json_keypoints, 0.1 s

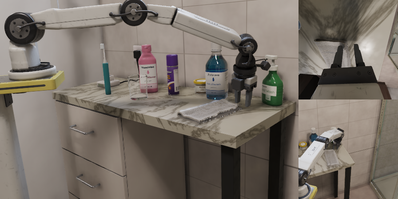R 757 -5 884, 4 22 -98, 56 -81 -16, 28. Camera 386 -955 1165, 7 97 -25, 99 -9 -7
{"arm": {"points": [752.7, -30.7, 1000.7, 743.3, 15.0, 887.5, 770.6, -24.2, 879.7]}}

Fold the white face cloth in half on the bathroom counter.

{"arm": {"points": [740.9, -26.1, 1033.3, 730.7, 22.2, 919.3, 767.2, -30.2, 912.0]}}
